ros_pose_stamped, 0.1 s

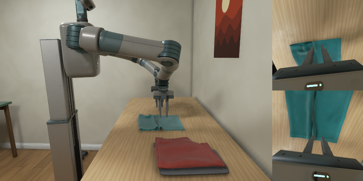R 533 -18 893, 0 0 -100, 99 -13 0, 31. L 560 221 892, 0 0 -100, 99 -13 0, 31. Base. Camera 264 -1111 1276, 8 98 -18, 99 -9 -4
right_pose: {position: {x: 0.5330, y: -0.0177, z: 0.8929}, orientation: {x: -0.753, y: -0.658, z: 0.000, w: 0.002}}
right_gripper: {position: 0.0306}
left_pose: {position: {x: 0.5601, y: 0.2208, z: 0.8922}, orientation: {x: -0.753, y: -0.658, z: 0.001, w: 0.000}}
left_gripper: {position: 0.0307}
base: {forward: 0.0000, left: 0.0000, turn_left: 0.000}

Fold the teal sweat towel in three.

right_pose: {position: {x: 0.5766, y: -0.0359, z: 0.8949}, orientation: {x: -0.750, y: -0.661, z: 0.001, w: 0.002}}
left_pose: {position: {x: 0.6069, y: 0.2112, z: 0.8945}, orientation: {x: -0.751, y: -0.661, z: 0.001, w: 0.000}}
left_gripper: {position: 0.0278}
base: {forward: 0.0000, left: -0.0001, turn_left: 0.000}
